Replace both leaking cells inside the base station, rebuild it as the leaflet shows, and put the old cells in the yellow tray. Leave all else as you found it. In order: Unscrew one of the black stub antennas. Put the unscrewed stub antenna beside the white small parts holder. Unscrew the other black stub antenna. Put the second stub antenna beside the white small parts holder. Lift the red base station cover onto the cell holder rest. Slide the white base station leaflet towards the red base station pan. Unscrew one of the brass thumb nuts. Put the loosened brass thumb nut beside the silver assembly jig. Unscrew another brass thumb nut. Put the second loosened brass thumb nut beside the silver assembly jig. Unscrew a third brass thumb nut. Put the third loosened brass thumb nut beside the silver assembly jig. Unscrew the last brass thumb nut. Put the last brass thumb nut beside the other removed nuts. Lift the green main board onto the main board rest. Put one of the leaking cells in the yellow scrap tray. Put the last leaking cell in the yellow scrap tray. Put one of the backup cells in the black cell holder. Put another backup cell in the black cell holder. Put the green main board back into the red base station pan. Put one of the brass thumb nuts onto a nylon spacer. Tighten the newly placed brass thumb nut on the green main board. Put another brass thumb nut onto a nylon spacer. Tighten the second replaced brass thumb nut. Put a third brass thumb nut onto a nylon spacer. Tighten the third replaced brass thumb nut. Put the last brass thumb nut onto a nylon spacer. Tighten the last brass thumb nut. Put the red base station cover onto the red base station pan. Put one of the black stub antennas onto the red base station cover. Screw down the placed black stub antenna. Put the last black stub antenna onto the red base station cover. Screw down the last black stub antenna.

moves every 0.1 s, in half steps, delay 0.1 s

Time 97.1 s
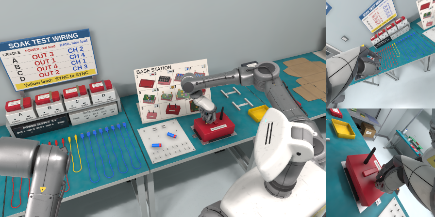C540 R552721497500600500583500444007t516537633i525560635m507561635r489547560e607647482 L413647360500600500554500416000t527415603i530386634m506456570r489459563e435656274

Rt495507498
R502496499t495508498m500498499
R494484499500518500500t495508498i500496499
R484470499500542500500t495508498e486486495
R454474500501566502500t495508497m500497498e464492495
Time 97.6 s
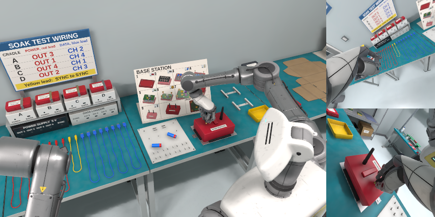C540 R550718497500600500574500433007t516538634i526560635m507561635r489547560e606645481 L413647360500600500554500416000t527415603i530386634m506456570r489459563e435656274

R420488501501582502500t495509497i499494498m500496498e445508492
R399502500498592501500t495511496m500495498e433522491
R394506501498594501500t495511496i498493498e439522489
R396506500500594503500t495512496m500494498e453516491
R396504500501594502500t495512496e460510491
